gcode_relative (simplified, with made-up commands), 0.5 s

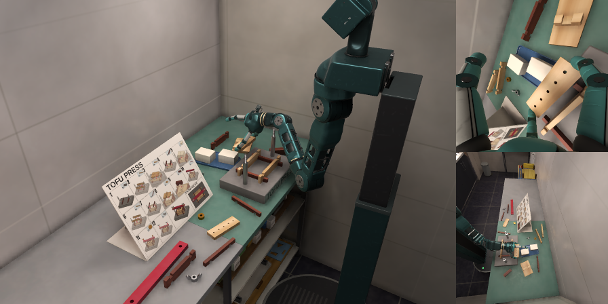R 510 -198 157, 65 -7 -75, -75 9 -66, 148, tips 0 -89 150, 68 39 152, -70 41 152. Base. Camera -165 1155 1001, 41 -75 -53, -88 -47 -1

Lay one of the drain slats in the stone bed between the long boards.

G91 G1 X-75.8 Y46.7 Z-13.7 A0.4 B1.2 C1.9 S134.2
